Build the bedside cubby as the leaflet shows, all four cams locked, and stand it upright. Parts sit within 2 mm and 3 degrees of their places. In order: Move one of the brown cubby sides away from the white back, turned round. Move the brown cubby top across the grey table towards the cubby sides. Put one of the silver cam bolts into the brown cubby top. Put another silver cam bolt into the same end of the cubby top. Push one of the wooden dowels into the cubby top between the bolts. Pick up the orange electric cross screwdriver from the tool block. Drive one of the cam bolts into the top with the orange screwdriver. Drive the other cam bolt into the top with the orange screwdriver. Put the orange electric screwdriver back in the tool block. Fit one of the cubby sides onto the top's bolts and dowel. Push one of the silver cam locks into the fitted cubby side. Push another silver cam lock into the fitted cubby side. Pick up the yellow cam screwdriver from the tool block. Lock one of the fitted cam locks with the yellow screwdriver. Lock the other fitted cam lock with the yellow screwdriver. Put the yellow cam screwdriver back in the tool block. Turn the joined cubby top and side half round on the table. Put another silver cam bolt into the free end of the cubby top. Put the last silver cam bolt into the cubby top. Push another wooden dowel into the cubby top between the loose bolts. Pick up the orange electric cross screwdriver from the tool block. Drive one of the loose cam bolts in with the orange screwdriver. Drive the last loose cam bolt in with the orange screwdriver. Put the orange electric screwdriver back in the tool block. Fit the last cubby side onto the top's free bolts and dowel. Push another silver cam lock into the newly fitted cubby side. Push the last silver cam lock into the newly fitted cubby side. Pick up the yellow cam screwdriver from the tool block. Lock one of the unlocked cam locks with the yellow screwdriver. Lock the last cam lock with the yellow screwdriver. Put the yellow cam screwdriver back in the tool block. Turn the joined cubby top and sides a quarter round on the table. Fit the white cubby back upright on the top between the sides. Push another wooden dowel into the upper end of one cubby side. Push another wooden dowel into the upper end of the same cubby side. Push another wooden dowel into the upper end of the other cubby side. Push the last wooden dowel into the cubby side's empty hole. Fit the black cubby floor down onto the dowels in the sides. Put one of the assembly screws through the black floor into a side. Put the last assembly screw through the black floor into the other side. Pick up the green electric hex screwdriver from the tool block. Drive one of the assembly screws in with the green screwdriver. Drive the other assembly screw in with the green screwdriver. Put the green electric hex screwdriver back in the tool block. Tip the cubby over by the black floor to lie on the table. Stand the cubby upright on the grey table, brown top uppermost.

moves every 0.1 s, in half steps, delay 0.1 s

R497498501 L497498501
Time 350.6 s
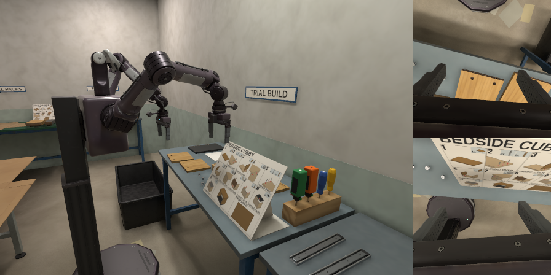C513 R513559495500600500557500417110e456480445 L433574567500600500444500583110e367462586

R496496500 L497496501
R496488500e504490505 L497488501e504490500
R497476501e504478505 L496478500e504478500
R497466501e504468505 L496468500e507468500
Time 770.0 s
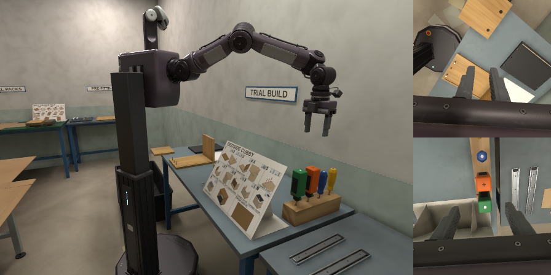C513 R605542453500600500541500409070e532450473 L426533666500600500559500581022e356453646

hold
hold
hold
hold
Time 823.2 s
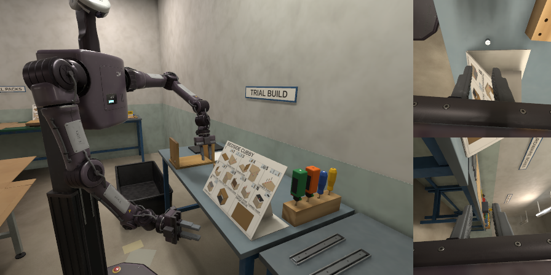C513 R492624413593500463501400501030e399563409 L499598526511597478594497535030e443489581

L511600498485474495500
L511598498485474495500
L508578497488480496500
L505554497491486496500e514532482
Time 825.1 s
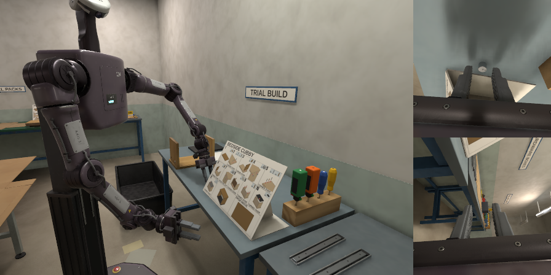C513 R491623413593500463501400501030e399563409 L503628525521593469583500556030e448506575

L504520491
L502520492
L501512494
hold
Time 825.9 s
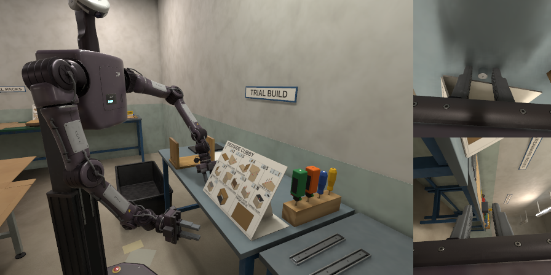C513 R491623413593500463501400501030e399563409 L505633523521593469582500557030e450509571

hold
L500504496499502498500
hold
hold
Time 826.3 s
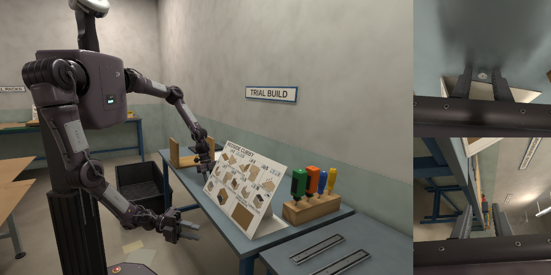C513 R491623413593500463501400501030e399563409 L505633523521593469583500556030e450509571

hold
hold
hold
L497504499
hold
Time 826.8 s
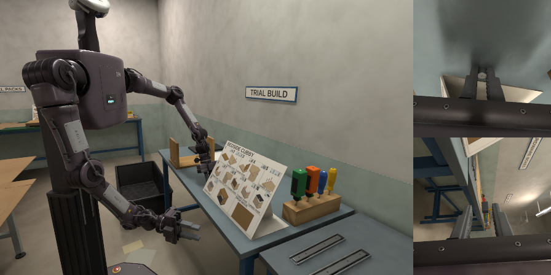C513 R491623413593500463501400501030e399563409 L505633522521593469583500556012e450510571

hold
L496486505
L492470514
L489472531
L479486546
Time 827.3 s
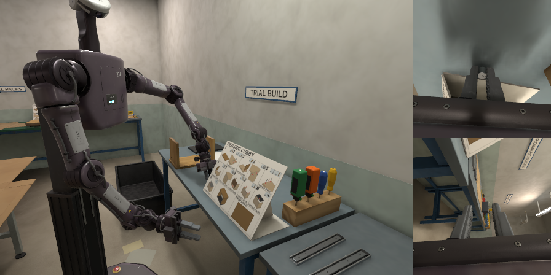C513 R492624413593500463501400501030e399563409 L505630524521593469583500556012e449508573

L477496550
L479500546
L485508533e498498504
L492516517e506504494
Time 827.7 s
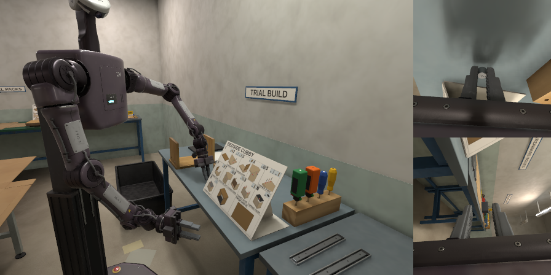C513 R491623413593500463501400501030e399563409 L500629534521593469583500556012e443505579

L498518504
L497518499500500500518
L496512498
hold
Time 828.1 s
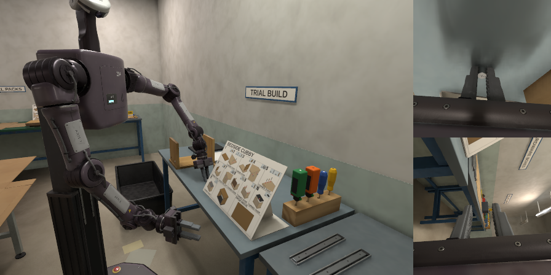C513 R492623413593500463501400501030e399563409 L500633537521593469583500556012e444507578

hold
hold
L491504496501500502500
L491502496
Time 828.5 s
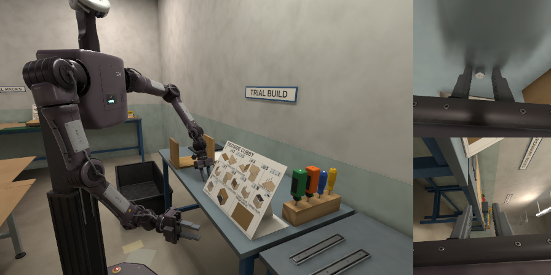C513 R492623413593500463501400501030e399563409 L500633537521593469583500556030e444507578

L488488500
L485474507
L490462511
L490464511
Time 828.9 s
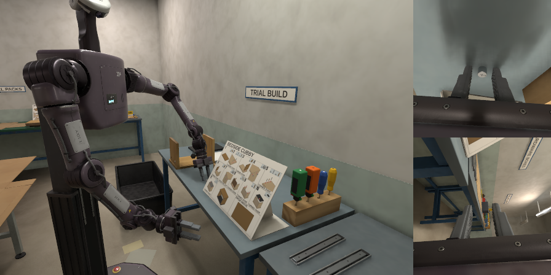C513 R492624413593500463501400501030e399563409 L499630538521593469583500556030e442505579

L496476505
L497492499
hold
hold
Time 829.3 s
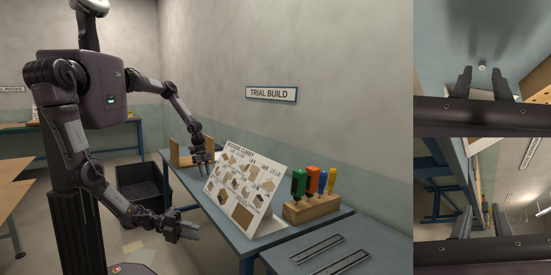C513 R491623413593500463501400501030e399563409 L498625539521593469583500556030e440502582

L499496498507504503500
L500496496514508508500e518504487
L502496492521512511500
L501496490527514514500
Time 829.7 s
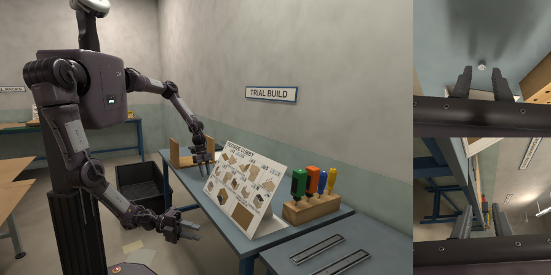C513 R492623413593500463501400501030e399563409 L498625539518595473584500554030e441502581

L505494490530516514500
L504494491528516515500
L501494494523514514500
L501494497517510508500
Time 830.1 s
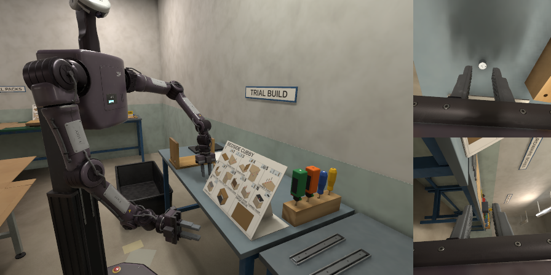C513 R492624413593500463501400501030e399563409 L499625537505600492590499543030e451502572

L497498499509504504500
L497498499
hold
hold
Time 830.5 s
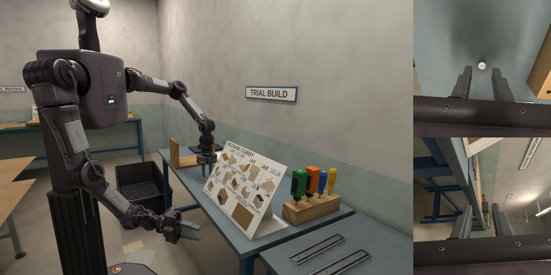C513 R492623413593500463501400501030e399563409 L499624537501600500592499539030e455502568

L500508496
L498516497501500502500
L496522498
L497526499
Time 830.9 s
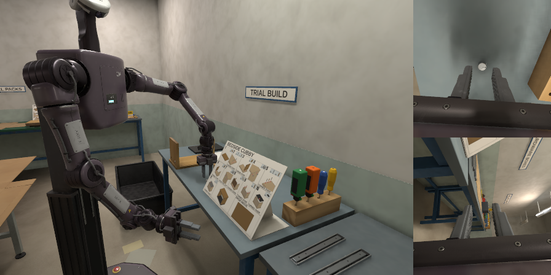C513 R491624413593500463501400501030e399563409 L499626537500600500592500539030e456503567

L499524498
L497520499
L498510497
L498502497
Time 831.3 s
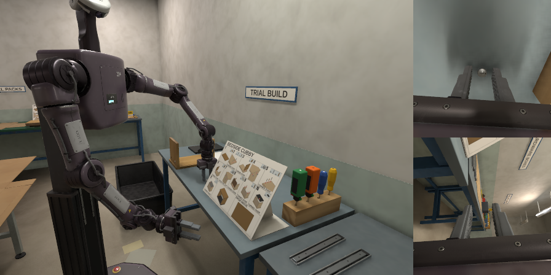C513 R492623413593500463501400501030e399563409 L499632537500600500592500539030e457507564

hold
L497498499500500500470
hold
hold
hold
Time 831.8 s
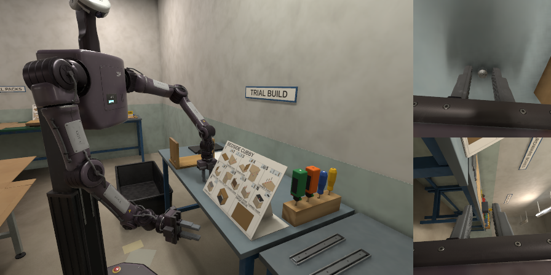C513 R492623413593500463501400501030e399563409 L499632537500600500592500539030e457507564

hold
hold
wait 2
R497470499 L497486499
R497446499e477500434 L500472500
